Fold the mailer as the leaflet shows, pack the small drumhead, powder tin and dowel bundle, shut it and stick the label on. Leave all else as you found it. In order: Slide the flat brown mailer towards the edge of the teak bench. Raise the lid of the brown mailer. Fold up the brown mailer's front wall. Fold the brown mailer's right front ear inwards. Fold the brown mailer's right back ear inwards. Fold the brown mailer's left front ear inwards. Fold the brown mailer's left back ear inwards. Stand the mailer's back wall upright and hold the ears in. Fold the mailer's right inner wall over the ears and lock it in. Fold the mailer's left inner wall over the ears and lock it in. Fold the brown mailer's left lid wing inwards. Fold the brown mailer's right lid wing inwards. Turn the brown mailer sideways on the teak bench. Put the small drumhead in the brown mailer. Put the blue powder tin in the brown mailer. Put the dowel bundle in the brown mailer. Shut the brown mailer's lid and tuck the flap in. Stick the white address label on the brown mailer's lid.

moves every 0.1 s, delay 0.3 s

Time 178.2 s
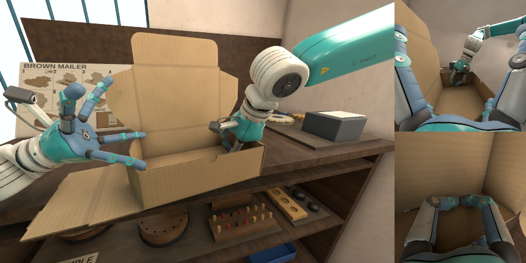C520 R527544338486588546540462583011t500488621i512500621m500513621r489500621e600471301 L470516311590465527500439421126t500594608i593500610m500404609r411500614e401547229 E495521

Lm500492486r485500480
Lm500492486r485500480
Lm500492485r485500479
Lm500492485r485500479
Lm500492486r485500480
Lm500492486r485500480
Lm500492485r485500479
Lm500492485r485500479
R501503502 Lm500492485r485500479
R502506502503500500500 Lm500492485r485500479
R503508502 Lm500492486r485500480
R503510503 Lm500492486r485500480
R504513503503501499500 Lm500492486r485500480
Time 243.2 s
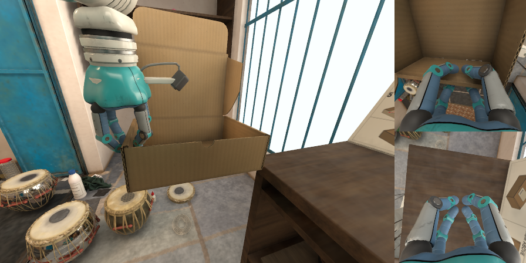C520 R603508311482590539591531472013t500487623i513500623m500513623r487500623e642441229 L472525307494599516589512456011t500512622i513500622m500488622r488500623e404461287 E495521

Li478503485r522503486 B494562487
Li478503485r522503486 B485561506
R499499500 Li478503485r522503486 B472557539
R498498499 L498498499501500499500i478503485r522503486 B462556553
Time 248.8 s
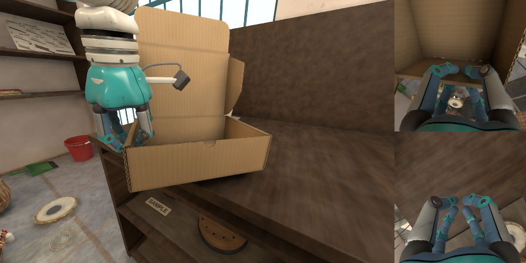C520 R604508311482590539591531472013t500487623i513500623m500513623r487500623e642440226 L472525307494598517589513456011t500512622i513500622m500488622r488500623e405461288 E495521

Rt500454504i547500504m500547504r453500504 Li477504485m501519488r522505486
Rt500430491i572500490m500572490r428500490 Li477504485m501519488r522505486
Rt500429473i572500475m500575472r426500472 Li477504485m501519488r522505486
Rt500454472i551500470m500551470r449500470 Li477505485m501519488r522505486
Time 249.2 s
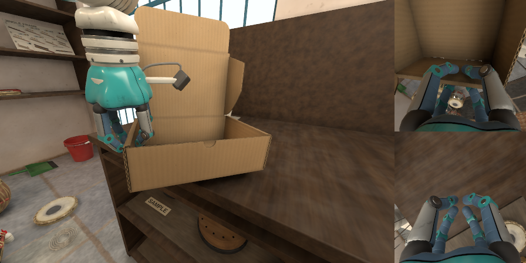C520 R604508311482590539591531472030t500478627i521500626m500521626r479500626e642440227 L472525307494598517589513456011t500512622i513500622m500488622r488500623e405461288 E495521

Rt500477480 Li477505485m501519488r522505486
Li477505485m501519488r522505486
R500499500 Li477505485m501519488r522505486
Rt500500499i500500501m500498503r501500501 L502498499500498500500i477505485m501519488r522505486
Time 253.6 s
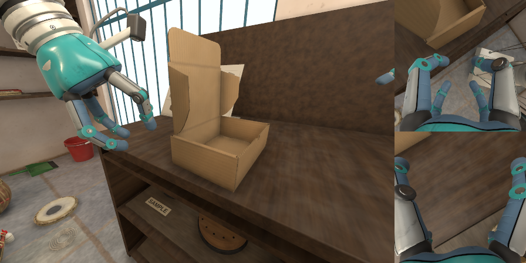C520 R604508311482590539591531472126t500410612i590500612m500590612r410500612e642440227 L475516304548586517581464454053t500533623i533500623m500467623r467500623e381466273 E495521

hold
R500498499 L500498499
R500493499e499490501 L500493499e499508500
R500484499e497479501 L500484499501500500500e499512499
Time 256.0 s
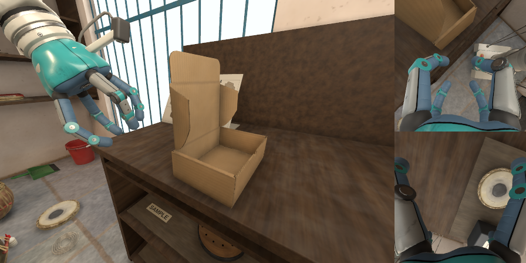C520 R633518302498598522546520414126t500410612i590500612m500590612r410500612e638434226 L470517306550586511574464443053t500533623i533500623m500467623r467500623e379483270 E495521

R534512492491525502500
R531517493491523501500
R522533495494515501500
R512545497
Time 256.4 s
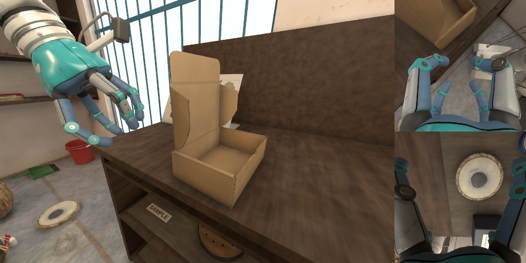C520 R649523299500600509511509401126t500410612i590500612m500590612r410500612e641438229 L470517306550586511574464443053t500533623i533500623m500467623r467500623e379483270 E495521

R504532499
R501511499
hold
hold
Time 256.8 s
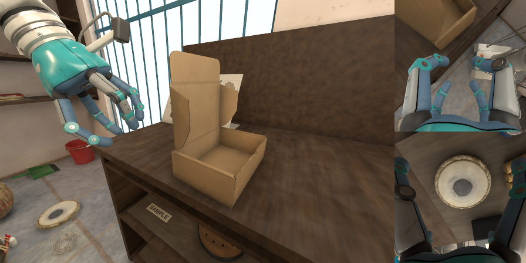C520 R659536296499600500488500401126t500410612i590500612m500590612r410500612e645449234 L470517306550586511574464443053t500533623i533500623m500467623r467500623e379483270 E495521

hold
hold
R499498500
R500497501
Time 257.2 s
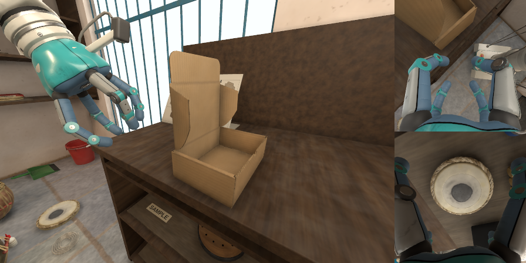C520 R659539296500600500488500401126t500410612i590500612m500590612r410500612e646451234 L470517306550586511574464443053t500533623i533500623m500467623r467500623e379483270 E495521

hold
hold
hold
R500512496
R501524493
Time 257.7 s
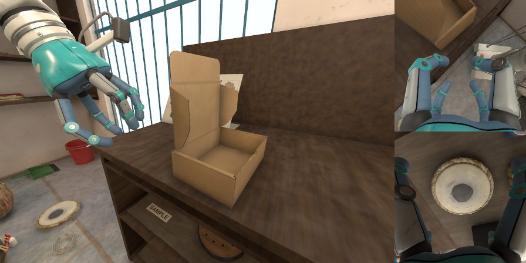C520 R659539297500600500489500401126t500410612i590500612m500590612r410500612e646451235 L470517306550586511574464443053t500533623i533500623m500467623r467500623e379483270 E495521

R501527494
R501523498
R500520499
R500517500
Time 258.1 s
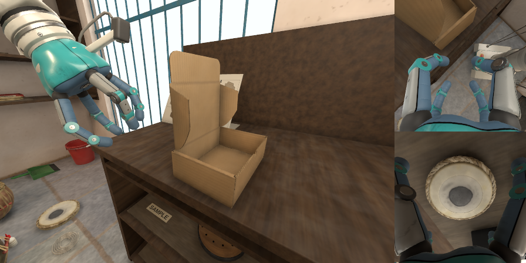C520 R660546295499600500489500401126t500410612i590500612m500590612r410500612e647453235 L470517306550586511574464443053t500533623i533500623m500467623r467500623e379483270 E495521

R500509499
R500502499
hold
hold
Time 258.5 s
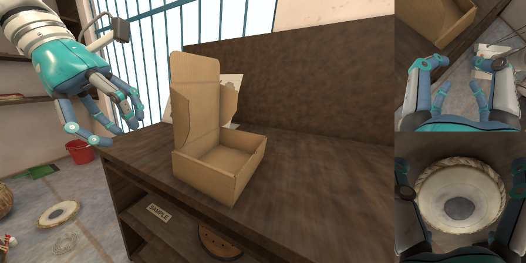C520 R660554295499600500489500401126t500410612i590500612m500590612r410500612e648460236 L470517306550586511574464443053t500533623i533500623m500467623r467500623e379483270 E495521

Rt500506504i496500503m500496503r504500503
Ri495500504m500495504r505500504
Rt500506504i495500504m500495504r505500504
Rt500505503i494500504m500495504r506500504
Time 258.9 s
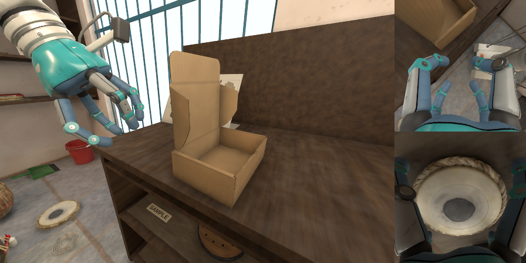C520 R660554295500600500488500401126t500410612i590500612m500590612r410500612e648460236 L470517306550586511574464443053t500533623i533500623m500467623r467500623e379483270 E495521

Rt500504503i493500504m500494504r506500504
Rt500504503i493500504m500494504r506500504
Rt500503502i495500503m500494503r505500503
Rt500504502i496500502m500494503r506500503
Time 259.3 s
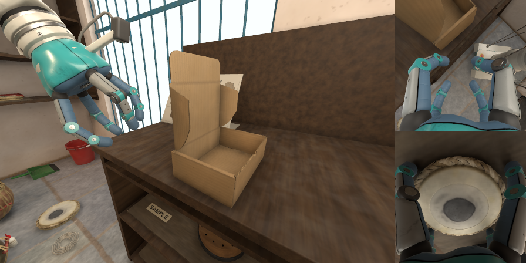C520 R660554295500600500489500401126t500418617i583500617m500583617r417500617e648460236 L470517306550586511574464443053t500533623i533500623m500467623r467500623e379483270 E495521

Rt500503502i496500503m500495503r506500503
Rt500503502
Rt500498499i501500500m500496503r499500500
Rt500501500i495500502m500497501r502500501
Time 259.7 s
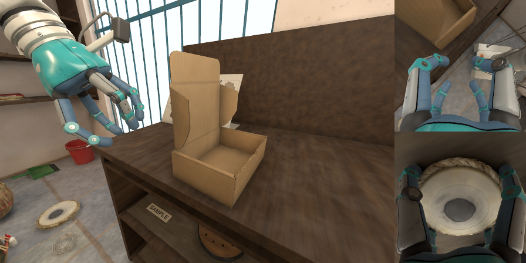C520 R660554295500600500488500401126t500422620i579500620m500577620r422500620e648460236 L470517306550586511574464443053t500533623i533500623m500467623r467500623e379483270 E495521

Rt500506503i488500505m500490504r510500504
Rt500512504i480500506m500482505r518500506
R499499500t500512505i479500507m500480506r520500506
R500494500t500511504i480500506
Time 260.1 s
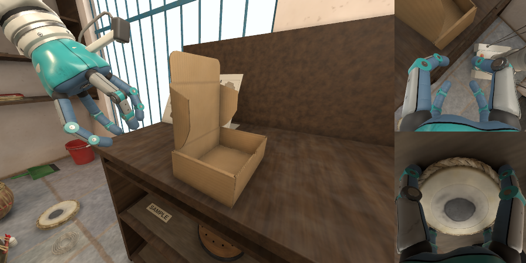C520 R660554295500600500489500401126t500422620i577500621m500576622r423500621e648460236 L470517306550586511574464443053t500533623i533500623m500467623r467500623e379483270 E495521

R500486500
R500476500
R500468499 L500499499
R499456500
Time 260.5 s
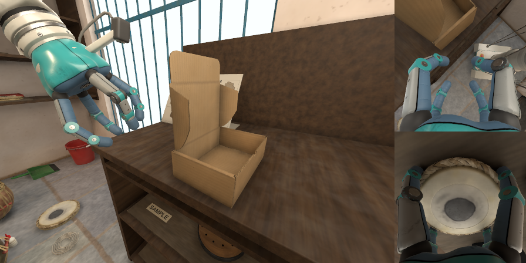C520 R660552295500600500489500401126t500424621i575500621m500574622r425500621e648458236 L470517306550586511574464443053t500533623i533500623m500467623r467500623e379483270 E495521

R494447502
R475456508500499500500
R456473514500497500500
R446488518500496500500
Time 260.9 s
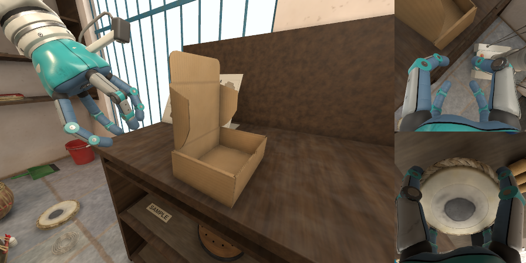C520 R659534295500600500489500401126t500424621i575500621m500574622r425500621e644447233 L470517306550586511574464443053t500533623i533500623m500467623r467500623e379483270 E495521

R443495519500496500500
R442498519500496500500
R442498519500496500500
R441498520500496501500
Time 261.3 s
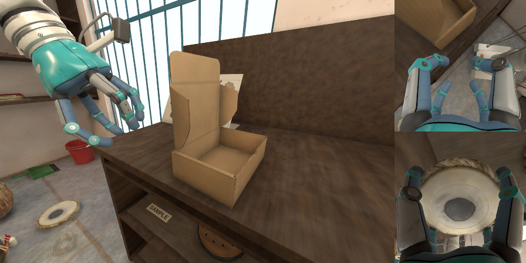C520 R637527302500600500494500400126t500424621i575500621m500574622r425500621e645449235 L470517306550586511574464443053t500533623i533500623m500467623r467500623e379483270 E495521

R441498520501496501500
R441498520501496500500
R442498520500496500500
R442498521500496500500
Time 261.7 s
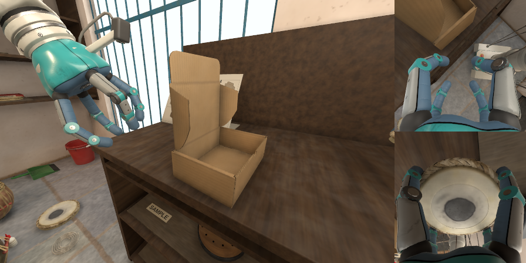C520 R612527311500600500500500400126t500424621i575500621m500574622r425500621e647469247 L470517306550586511574464443053t500533623i533500623m500467623r467500623e379483270 E495521

R442498522500496500500
R442498521500496500500
R442498521500496501500
R442498521501496501500e460501542
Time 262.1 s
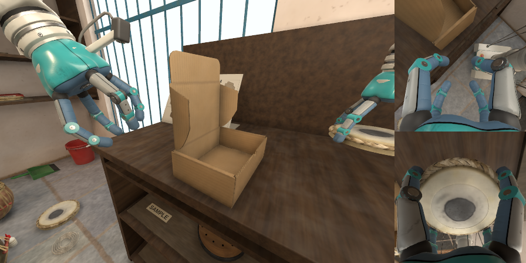C520 R590527319500600500505500400126t500424621i575500621m500574622r425500621e640481263 L470517306550586511574464443053t500533623i533500623m500467623r467500623e379483270 E495521

R443499521501496500500i482500506m499481506e458495539
R443499520501496500500e454499535
R442501518500497500500
R441504515500498500500
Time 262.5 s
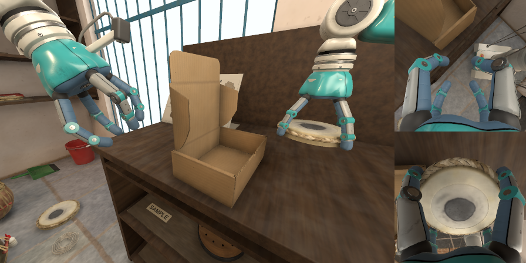C520 R565527328500600500511500401126t500424621i575500621m500574622r425500621e624487283 L470517306550586511574464443053t500533623i533500623m500467623r467500623e379483270 E495521

R441507513
R441507512
R445507510
R466504506
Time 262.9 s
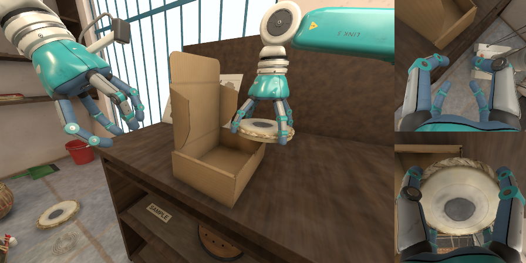C520 R537529337500600499515499401126t500424621i575500621m500574622r425500621e597488299 L470517306550586511574464443053t500533623i533500623m500467623r467500623e379483270 E495521

R488501501
hold
R501498499
R501500500
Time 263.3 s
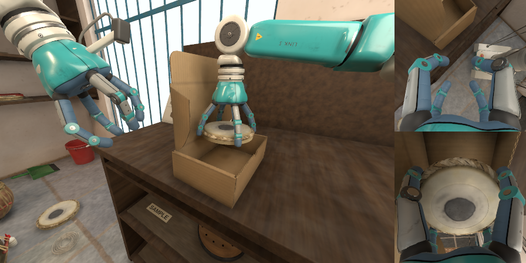C520 R521532340500600500515500401126t500424621i575500621m500574622r425500621e582488302 L470517306550586511574464443053t500533623i533500623m500467623r467500623e379483270 E495521

R500513501
R499527501
R498532500
R499530500
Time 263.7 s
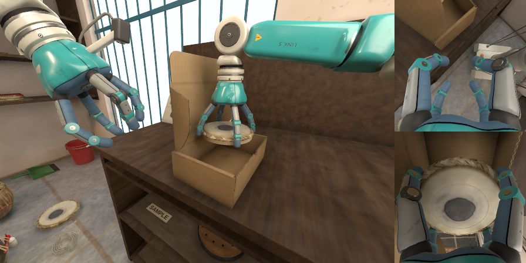C520 R521534340500600500515500401126t500424621i575500621m500574622r425500621e582489302 L470517306550586511574464443053t500533623i533500623m500467623r467500623e379483270 E495521

R500526499
R500522499
R499516499
R500511499
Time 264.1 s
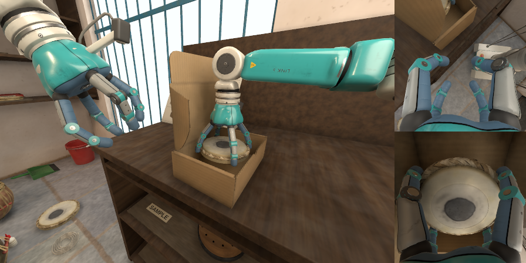C520 R521548340500600500515500401126t500424621i575500621m500574622r425500621e581495301 L470517306550586511574464443053t500533623i533500623m500467623r467500623e379483270 E495521

R500505499
R500501499
hold
hold
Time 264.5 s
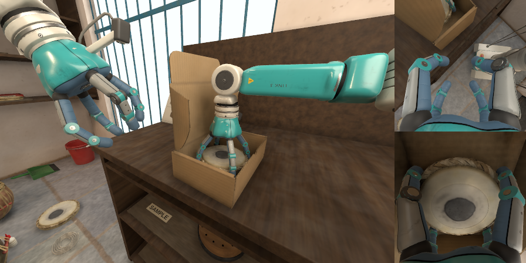C520 R521554340500600500515500401126t500424621i575500621m500574622r425500621e581498300 L470517306550586511574464443053t500533623i533500623m500467623r467500623e379483270 E495521

hold
R500500500
R500502500
R500504499
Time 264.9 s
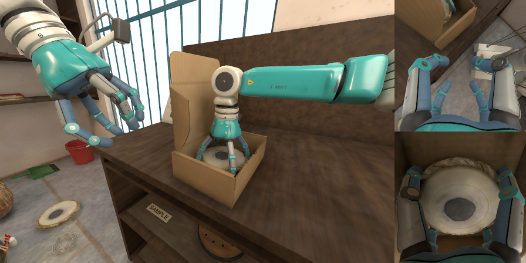C520 R521554340500600500515500401126t500424621i575500621m500574622r425500621e580498300 L470517306550586511574464443053t500533623i533500623m500467623r467500623e379483270 E495521

R500503499
R500503499
R500503499i482499505m499480505r518499505
R500504499
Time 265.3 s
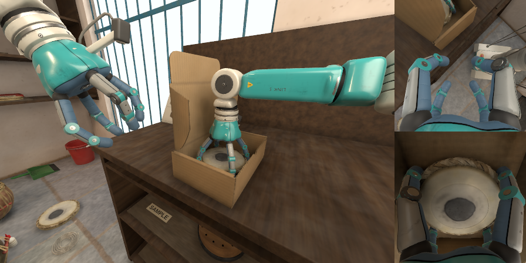C520 R521556340500600500515500401126t500424621i575500621m500574622r425500621e580499300 L470517306550586511574464443053t500533623i533500623m500467623r467500623e379483270 E495521

R500504499
R500498499
hold
hold
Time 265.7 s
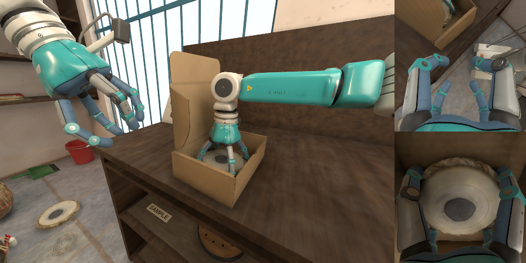C520 R521557340500600500514500401126t500424621i575500621m500573622r426500621e580500300 L470517306550586511574464443053t500533623i533500623m500467623r467500623e379483270 E495521

hold
Ri482499506m499481506r518499506
Ri482499506m499481506r518499506
Rt500509503i484499505m499483505r516499505
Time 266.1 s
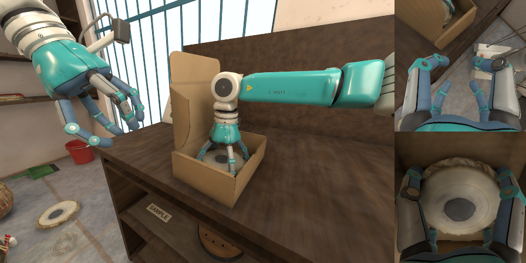C520 R521557340500600500514500401126t500423621i575500621m500573622r426500621e580500300 L470517306550586511574464443053t500533623i533500623m500467623r467500623e379483270 E495521

Rt500504502i493499503m500492503r507499503
Rt500499500i500500501m500499500r499500500
Rt500498499i501500500m500501500r499500500
Rt500498498i502500499m500502499r498500499
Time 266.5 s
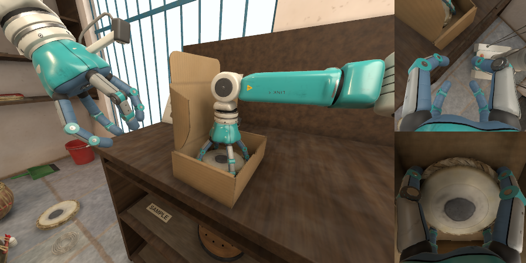C520 R521557340500600500515500401126t500423621i575500621m500573622r425500621e580499300 L470517306550586511574464443053t500533623i533500623m500467623r467500623e379483270 E495521

Rt500497498i502500499m500503499r497500499
Rt500492495i509500494m500510494r491500494
Ri509500494m500511493r491500494
Rt500496497i506500495m500508494r494500495
